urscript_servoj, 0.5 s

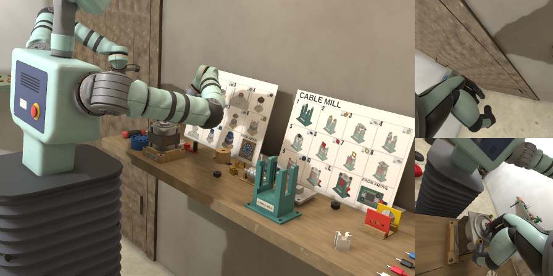R joints 75 30 -50 78 -113 116 68, 456 -21 130, -1 0 -100, -71 70 0, 9, tips 14 24 90, 15 55 92, 6 37 60. L joints 119 86 -124 116 -139 87 -92, 482 402 153, 0 0 -100, -55 -83 0, 9, tips 15 -24 91, 14 -55 92, 5 -36 62. Torso joints 252. Base. Camera -533 -1280 612, 64 70 -32, 75 -66 6
servoj([1.3073, 0.5223, -0.8654, 1.3679, -1.9695, 2.0326, 1.1807]) # right
rq_move(225) # right
set_thumb([0.014, 0.024, 0.090]) # right
set_index([0.015, 0.055, 0.092]) # right
set_middle([0.006, 0.037, 0.060]) # right
servoj([2.0729, 1.4983, -2.1687, 2.0168, -2.4285, 1.5147, -1.6121]) # left
rq_move(228) # left
set_thumb([0.015, -0.024, 0.091]) # left
set_index([0.014, -0.055, 0.092]) # left
set_middle([0.005, -0.036, 0.062]) # left
set_torso([0.252])
set_base([0.000, 0.000, 0.0000])

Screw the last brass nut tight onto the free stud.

servoj([1.7631, 0.3578, -1.5304, 1.0686, -1.9053, 2.4343, -0.2300]) # right
set_index([0.014, 0.055, 0.092]) # right
set_middle([0.006, 0.036, 0.062]) # right
servoj([2.0741, 1.4991, -2.1688, 2.0189, -2.4288, 1.5158, -1.6118]) # left
rq_move(226) # left
set_base([0.000, 0.000, -0.0001])
